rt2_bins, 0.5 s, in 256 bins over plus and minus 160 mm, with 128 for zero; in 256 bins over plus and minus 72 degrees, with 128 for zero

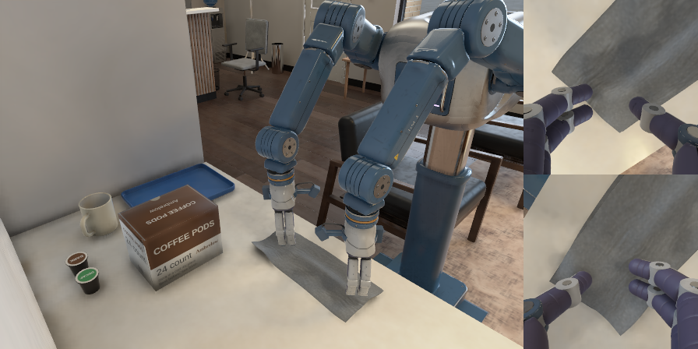R 660 -60 45, -6 10 -99, 75 67 2, 36, tips 0 -27 145, 12 26 146, -12 26 147. L 668 138 44, 1 3 -100, -75 -66 -2, 36, tips 0 27 146, 12 -26 147, -12 -26 147. Camera 1153 421 595, -57 -66 -49, -75 66 -3

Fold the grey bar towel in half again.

0 127 128 108 127 126 126 182 128 128 128 128 128 128 128 128 128 133 120 109 128 128 134 183 128 128 128 128 128 128 128 128 128
